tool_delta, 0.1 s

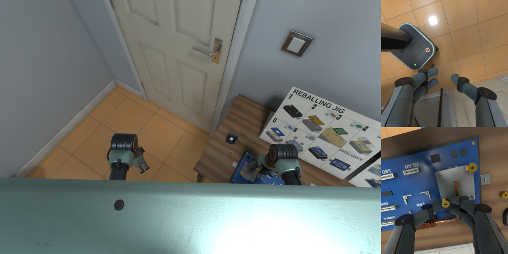R 317 822 182, 0 100 0, -76 0 65, 17, tips 0 -17 145, 12 16 147, -12 17 146. L -225 790 199, -3 100 -3, -62 1 78, 24, tips 0 21 145, 12 -20 147, -12 -20 146. Base. Camera 872, 0 90 44, 100 0 0

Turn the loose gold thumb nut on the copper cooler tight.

R499500500500500443500i500500500m500500500 L500500500500500500501t500500500i500500500m500500500
